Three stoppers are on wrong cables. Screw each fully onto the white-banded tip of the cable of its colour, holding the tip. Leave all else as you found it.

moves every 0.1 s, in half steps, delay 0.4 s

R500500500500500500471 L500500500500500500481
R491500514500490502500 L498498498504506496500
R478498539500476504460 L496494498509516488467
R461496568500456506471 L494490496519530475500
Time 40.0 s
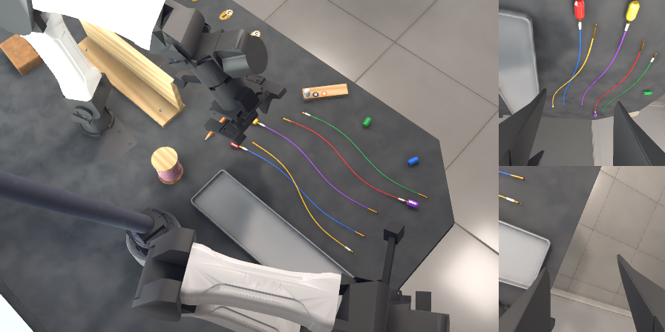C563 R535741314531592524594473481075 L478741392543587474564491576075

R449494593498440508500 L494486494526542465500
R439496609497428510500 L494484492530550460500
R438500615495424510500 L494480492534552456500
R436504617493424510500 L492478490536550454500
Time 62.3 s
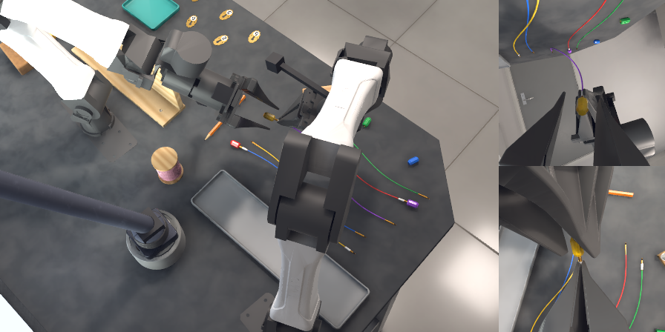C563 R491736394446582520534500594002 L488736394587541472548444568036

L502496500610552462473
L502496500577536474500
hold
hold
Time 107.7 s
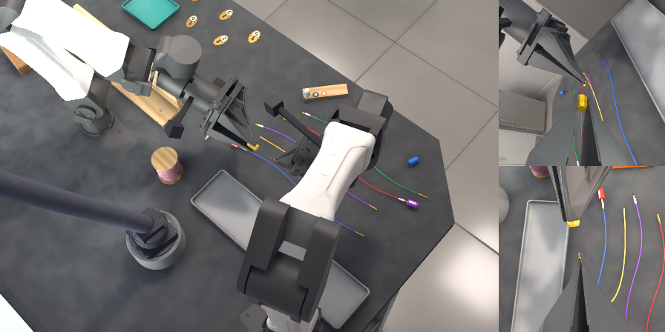C563 R489736375451582529550500586002 L480732379582533454452583473011

hold
hold
hold
hold
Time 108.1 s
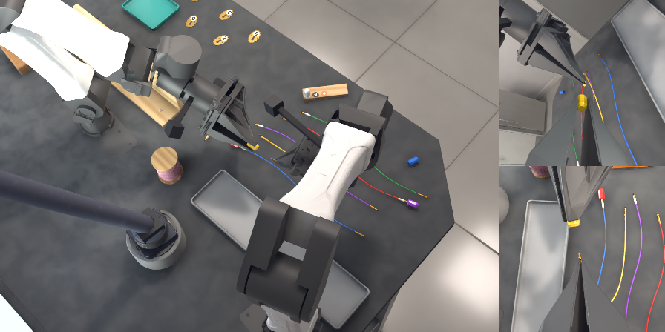C563 R489736375451582529550500586002 L480732379582533454452583473011

hold
hold
hold
hold
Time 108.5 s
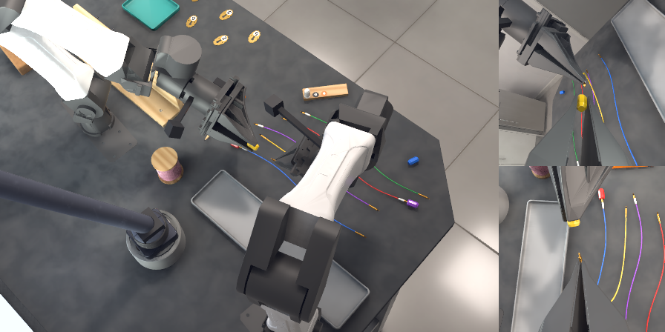C563 R489736375451582529550500586002 L480732379582533454452583473011

hold
R504494506 L510498500
R511490511 L520498501
R511486513 L526498501500502496500
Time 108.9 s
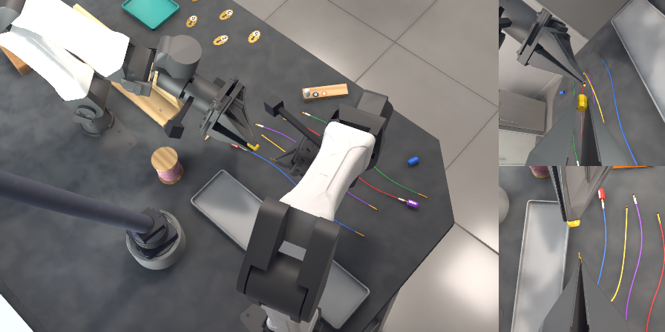C563 R489736375451582529550500586002 L480732379582533454452583473011

R511486511 L526496501
R508490508 L520496501
R504494506 L514496499
hold
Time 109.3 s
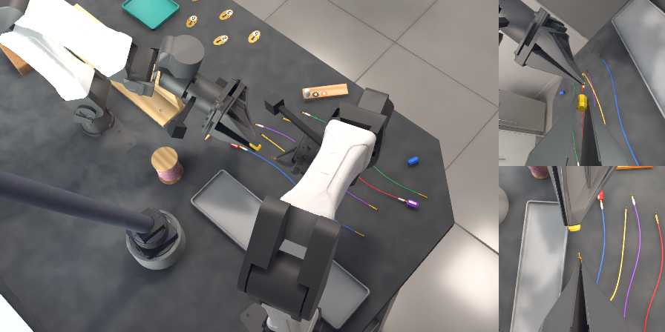C563 R490735376451582529551500586002 L483732379582533454452583473011

R500496502
hold
hold
hold
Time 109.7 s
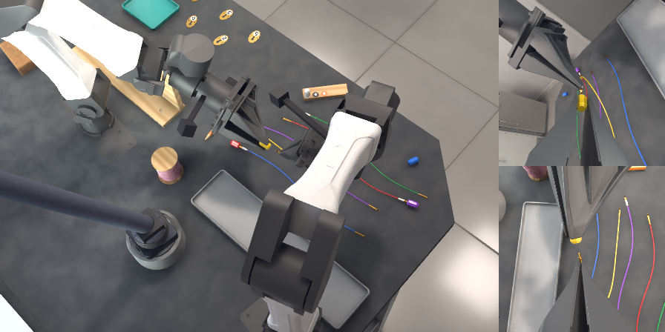C563 R492734377451582529551500586002 L486732379582532453452584473011

hold
hold
hold
hold
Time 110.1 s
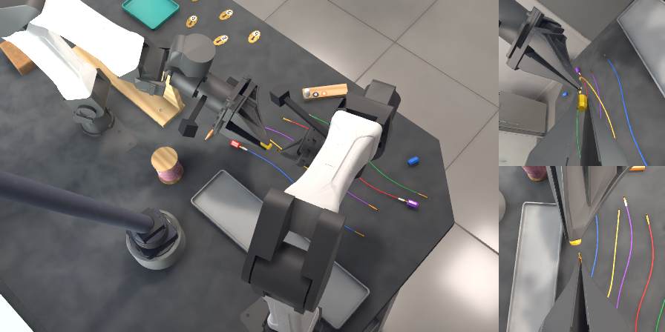C563 R492733377451582529551500586002 L486733379582532453452584473011

hold
hold
hold
hold
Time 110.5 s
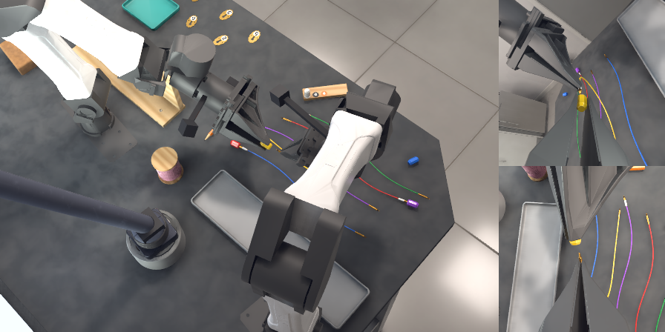C563 R492733377451582529551500586002 L486733379582532453452584473011

L504496498
L506496498
L506498500
L506498498
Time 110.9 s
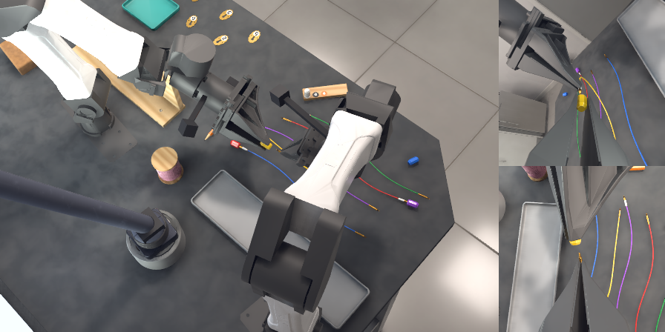C563 R492733377451582529551500586002 L486732379582532453452584473011

L506496498
hold
hold
hold
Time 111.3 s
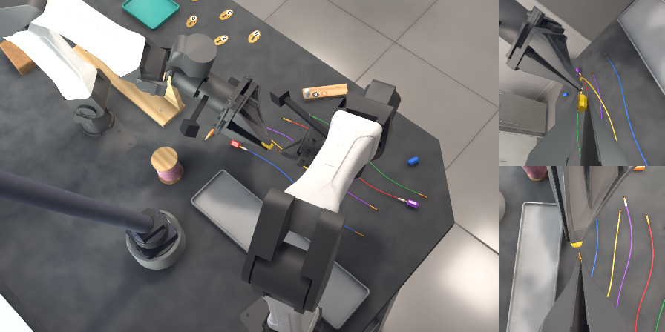C563 R492733378451582529551500586002 L487733379582532453452584473011

hold
L502498498
hold
L504498500
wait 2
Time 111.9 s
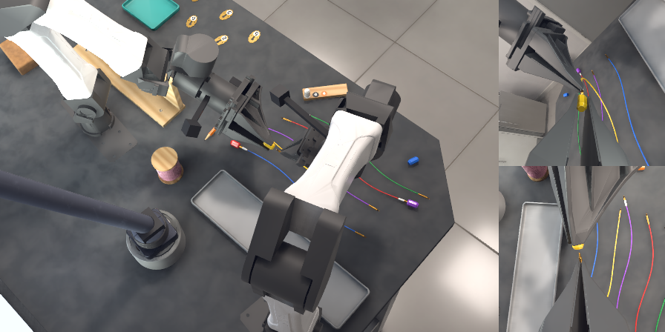C563 R492733378451582529551500586002 L487733379582532453452584473011

hold
L500496498
hold
hold
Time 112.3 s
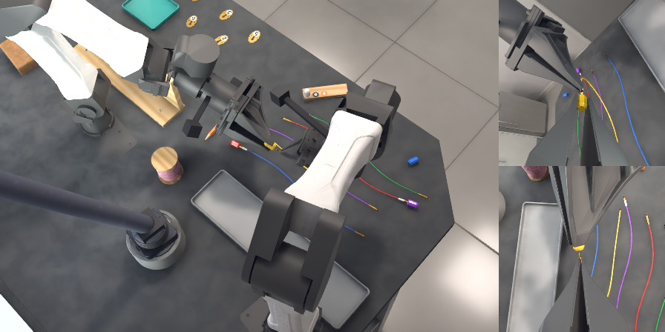C563 R492733378451582529551500586002 L488733379582532453452584473011

hold
hold
L502498498
hold
L502498498
hold
L502496498
L502496498
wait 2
L504498500
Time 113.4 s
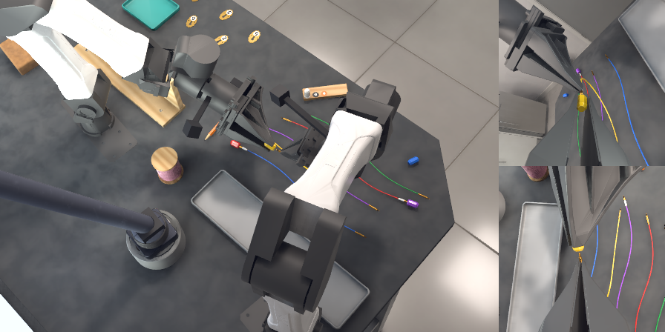C563 R492733378451582529551500586002 L488733378582532453452584474011

L506500498
L508500498
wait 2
L504498500
hold
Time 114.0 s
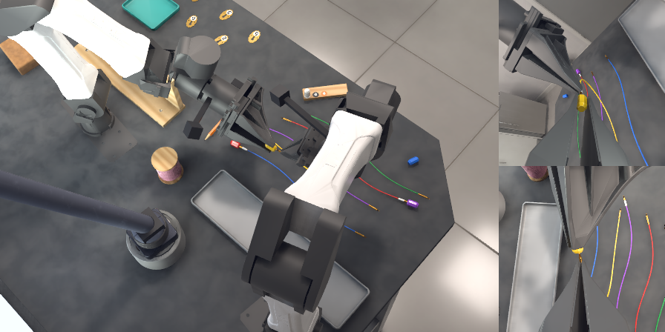C563 R492733377451582529551500586002 L488733378582532453452584474011

hold
L502498500541516478500
L502498500582532456500
L500500498609542442500
